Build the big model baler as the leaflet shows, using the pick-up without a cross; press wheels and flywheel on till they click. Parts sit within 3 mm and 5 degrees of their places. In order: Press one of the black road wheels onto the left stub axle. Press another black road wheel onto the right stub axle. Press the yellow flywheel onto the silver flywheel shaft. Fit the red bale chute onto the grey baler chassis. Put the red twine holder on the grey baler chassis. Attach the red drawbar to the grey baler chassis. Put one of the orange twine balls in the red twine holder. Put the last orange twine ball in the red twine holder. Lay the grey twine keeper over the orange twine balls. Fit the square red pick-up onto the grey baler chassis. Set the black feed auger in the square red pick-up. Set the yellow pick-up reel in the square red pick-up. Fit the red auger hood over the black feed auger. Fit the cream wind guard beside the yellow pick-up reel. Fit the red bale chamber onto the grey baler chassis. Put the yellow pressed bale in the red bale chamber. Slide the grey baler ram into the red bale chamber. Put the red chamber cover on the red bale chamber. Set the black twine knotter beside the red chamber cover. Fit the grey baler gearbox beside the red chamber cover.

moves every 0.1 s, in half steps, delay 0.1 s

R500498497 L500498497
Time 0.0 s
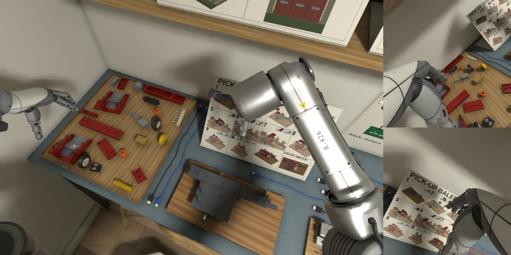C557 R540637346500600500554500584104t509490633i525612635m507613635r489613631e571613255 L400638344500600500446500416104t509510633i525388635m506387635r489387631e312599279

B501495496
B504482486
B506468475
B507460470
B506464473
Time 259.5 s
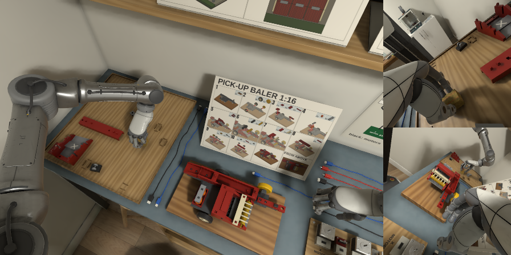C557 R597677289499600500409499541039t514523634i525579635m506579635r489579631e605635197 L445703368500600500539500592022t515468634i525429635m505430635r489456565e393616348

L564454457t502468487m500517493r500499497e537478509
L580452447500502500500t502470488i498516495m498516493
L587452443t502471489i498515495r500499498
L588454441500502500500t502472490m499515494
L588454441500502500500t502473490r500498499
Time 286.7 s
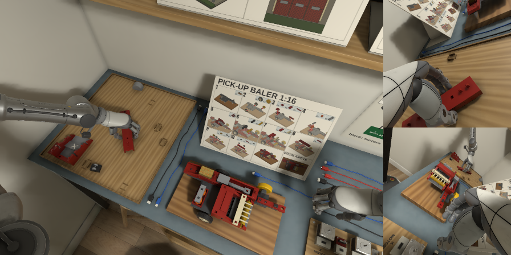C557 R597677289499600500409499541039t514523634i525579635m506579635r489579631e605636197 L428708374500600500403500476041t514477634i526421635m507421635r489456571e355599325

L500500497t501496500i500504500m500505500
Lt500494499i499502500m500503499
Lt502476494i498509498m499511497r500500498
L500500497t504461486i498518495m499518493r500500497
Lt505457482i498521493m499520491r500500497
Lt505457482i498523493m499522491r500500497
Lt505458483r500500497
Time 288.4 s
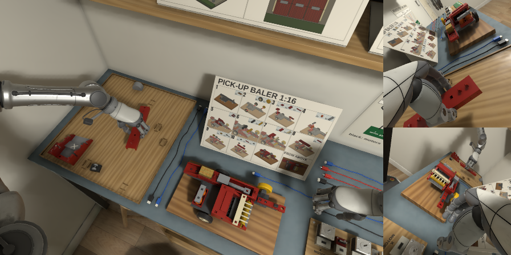C557 R597677289499600500409499541039t514523634i525579635m506579635r489579631e605636197 L444692368500600501403500526034t514475634i525425635m507424635r489454560e361598330

L564464465499556501500t503466489
L564470462499556501500t503466489i498516496
L565472458499556499500t503467489
L565474458499556499500t502468489i498515496m498516494e569510542
L564476457500556500500t502470490i498514496m498515494
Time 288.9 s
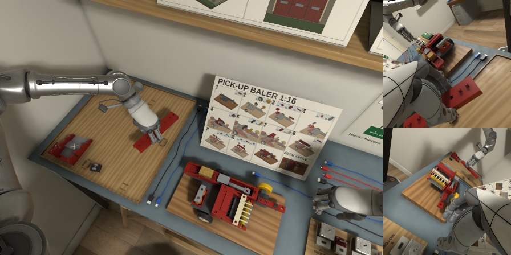C557 R597677289499600500409499541039t514523634i525579635m506579635r489579631e605635197 L461685358500600500428500569034t514475634i526425635m508424635r489454560e375601339

L564476457500556500500t502471491m499514495
L564476457500556500500t502472492
L564478457500556500500t502472492i498514497
L563478455500556500500t502472492i498513497e592510530
L561478457499554501500t502473492e595502525
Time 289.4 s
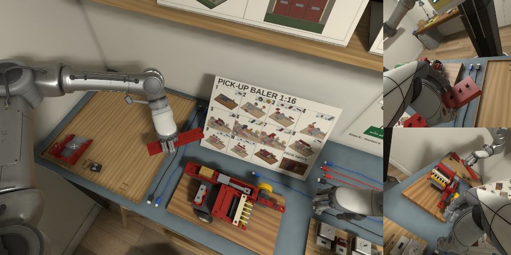C557 R597677289499600500409499541039t514523634i525579635m506579635r489579631e605635197 L477680347500600500471500596034t514475634i526425635m507424635r489454560e394603348

L561476457500554500500t501473492m499513495
L563476455500554500500t501474493i499512497
L563478455500554500500t501473492
L564480457500552500500t501473492i498513497
L565484458500546500500t501473492e605506501
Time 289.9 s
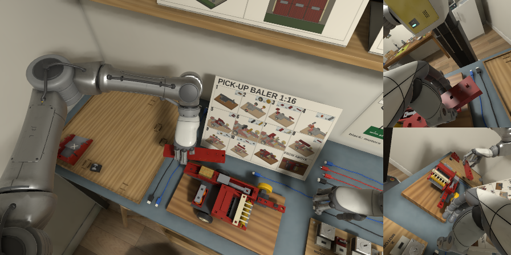C557 R598677289499600500409499541039t514523634i525579635m506579635r489579631e605635197 L493674336500600500519500598034t514475634i526425635m507424635r489454560e419605351

L570490457500536500500t501473492e602504495
L572496457500526500500t501472491m499514495e600508491
L575502457501516499500t501472491e595514488
L574510458501510499500t501472491e588514484
L561518465t501472491i499514496
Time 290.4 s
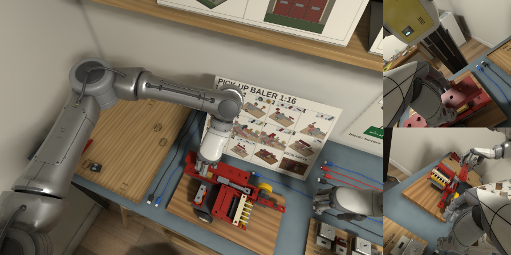C557 R598677289499600500409499541039t514523634i525579635m506579635r489579631e605635197 L513674326500600500540500592034t514475634i525424635m507424635r489454560e443606348

L544522473t501472492
L523522486t501472492
L507518493t501472492
L499510499t501472492
Lt501472491i498513497
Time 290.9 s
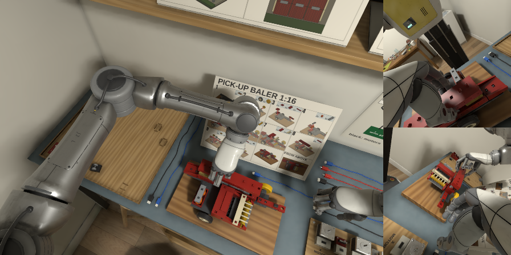C557 R598677289499600500409499541039t514523634i525579635m506579635r489579631e605635197 L520679322500600500541500591034t514475634i526425635m507425635r489454560e450610347

Lt501472491
Lt501472492
Lt501471491i499514496
Lt501471491
L494498500t501471491
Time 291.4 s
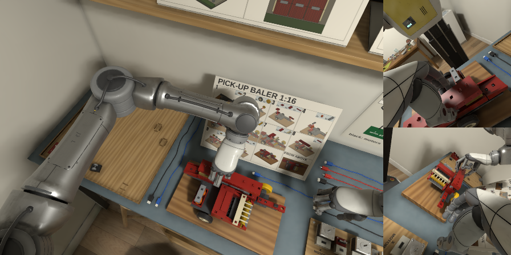C557 R598677289499600500409499541039t514523634i525579635m506579635r489579631e605635197 L520679322500600500541500591034t514475634i526425635m507424635r489454560e449610347

L493500501t501471491
Lt501471491
L496498499500502500500t501471491
Lt500471491
Lt500471491
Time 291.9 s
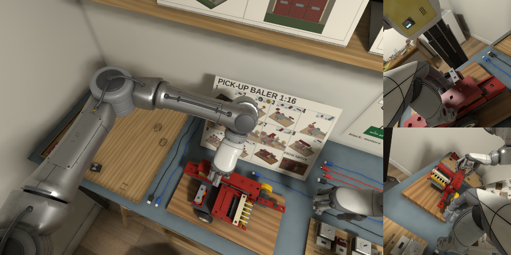C557 R598677289499600500409499541039t514523634i525579635m506579635r489579631e605635197 L519680322500600500541500591034t514475634i526425635m507424635r489454560e449610347

Lt500471491
L497500497499498496500t500471491
L496502496497498494500t500471491
L493504496497500494500t500471491
L493504496499500496500t500471491
L497504497t500471491
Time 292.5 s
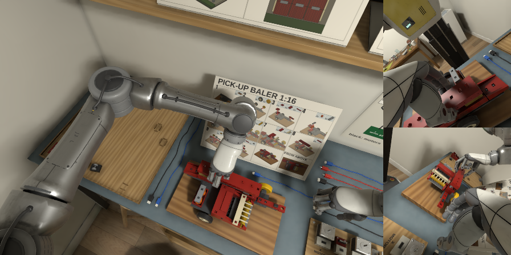C557 R598677289499600500409499541039t514523634i525579635m506579635r489579631e605635197 L519680321503600499541500591034t514475634i526425635m507424635r489454560e447611348

L499508499499500499500t500471491
L497514500t500471491
L496518499t500471491
L496520499t500471491
L497516500t500471491
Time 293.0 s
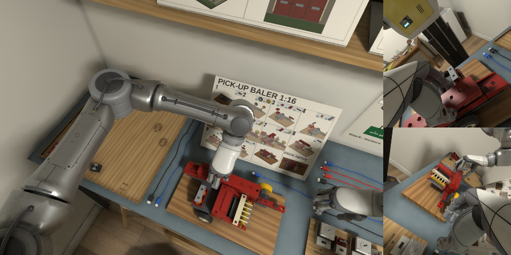C557 R598677289499600500409499541039t514523634i525579635m506579635r489579631e605635197 L519684321503600498541500591034t514475634i526425635m507424635r489454560e447614348

L497512500t500471491e509502497
L497506497t500471491e506500497
Lt500471491
Lt500471491
Lt500471491
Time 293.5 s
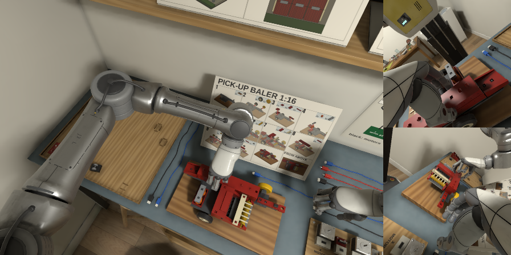C557 R598677289499600500409499541039t514523634i525579635m506579635r489579631e605636197 L519687321504600498541500591035t514475634i526425635m507424635r489454560e447614347

Lt500471491
Lt500482496i499508498m500509497
Lt500497500i500501500m500502500
L497496500t500501500i500499500m500499500
hold
Lt500500499i500499500m500499500
Li500499500m500499500
Lt500503500i500496500m500496500
Lt499507500i500493500m500493500r500502505
Lt499506500r500503507
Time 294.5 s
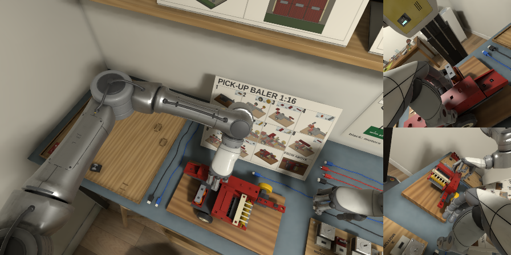C557 R598677289499600500409499541039t514523634i525579635m506579635r489579631e605636197 L519686321504600498541500591042t514479634i526420635m507420636r489454560e447614347

Lt500503500r500502508
Lr500501506
Lt500499500i499500500r500500504
L499494499
L496484499r500500501
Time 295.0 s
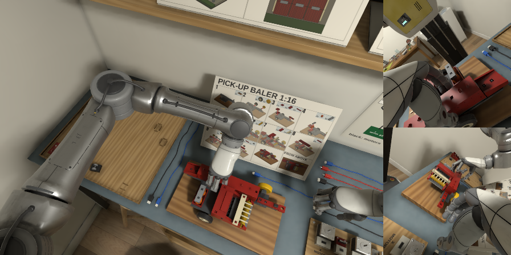C557 R598677289499600500409499541039t514523634i525579635m506579635r489579631e605636197 L519686321504600498541500591051t513483634i526416635m507415636r489457570e447614347

L492472500r500500501
L480458503500498500500
L460452505t500498500i500502500m500504499
L436456507500496500500t501495500i500505500m500506499e443468511
L415468511501494501500
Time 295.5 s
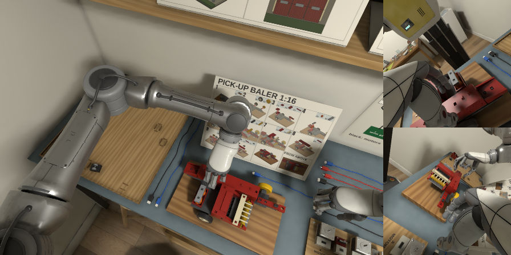C557 R598677289499600500409499541039t514523634i525579635m506579635r489579631e605636197 L514678322504600498540500592048t513482634i525417635m507418635r489457571e439608349

L397482515501494501500t501496500i500505500m500505500
L388496517499494501500t501497500i500504500
L384510516499494501500t500499500i500501500m500501500e395494502
L384518516500492503500t501488498i500506499m499505499r500500498e397492495
L384522516500492503500t500499500i500501500m499500500r500500501e397496489
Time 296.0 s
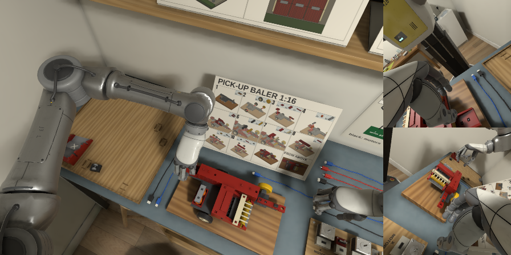C557 R598677289499600500409499541039t514523634i525579635m506579635r489579631e605635197 L487676326504600499535499594037t514476634i525423635m507423635r489457571e411603351

L384522516500494503500t500496500i500502500m500502500r499500500e400498484
L382522515500494503500t499504501i500498501m500498501r500500501
L382522515500494503500
L384522516500492503500
L384522516500494503500
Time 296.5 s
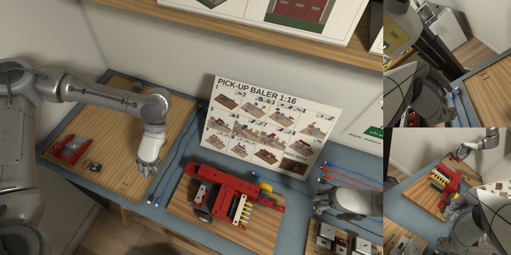C557 R597677289499600500409499541039t514523634i525579635m506579635r489579631e605636197 L457682331503600500528499596033t515474634i525424636m506424635r489457571e383602344

L385522515500494503500
L387524516500494503500e427484457
L387526516500492503500
L388526515500492503500
L390528513500494503500
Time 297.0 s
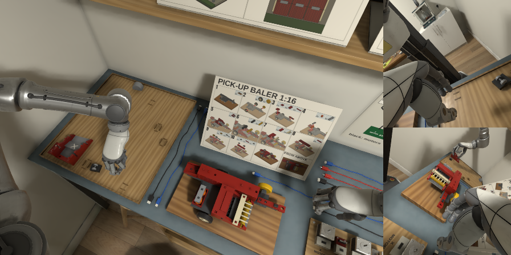C557 R597677289499600500409499541039t514523634i525579635m506579635r489579631e605635197 L428688336502600500522500598034t514474634i525424636m506424635r489457571e363599331

L395532513503494503500
L412538511
L439536507501498501500
L472520503
hold
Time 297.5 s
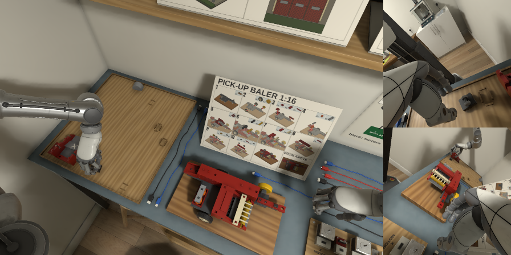C557 R597677289499600500409499541039t514523634i525579635m506579635r489579631e605636197 L406697339501600500518500598034t514474634i525424636m506424635r489457571e355597325

hold
L500498497
L497504497
L493522499500498503500
L492538500
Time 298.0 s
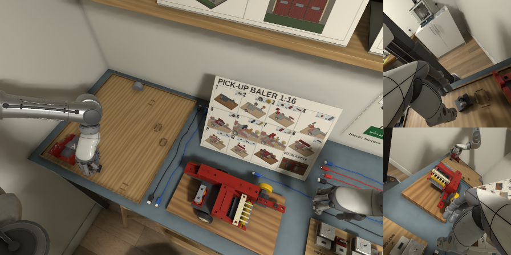C557 R597677289499600500409499541039t514523634i525579635m506579635r489579631e605635197 L405698339501600500518500598034t514474634i525424636m506424635r489457571e355598325

L492546500
L494540500t500497500i500504500m500503500
L496528499t501495501i500506500m500505500
L497514497i500506500m500505500
L499504496t501495500i500505500m500505500
